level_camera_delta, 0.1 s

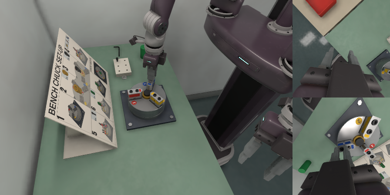R 42 495 526, 1 100 0, -34 0 -94, 17. L 267 395 132, -22 94 -27, -78 -1 63, 48. Base. Camera 624, 3 77 63, 100 -4 0

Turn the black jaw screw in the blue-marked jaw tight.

R500501500499442501500
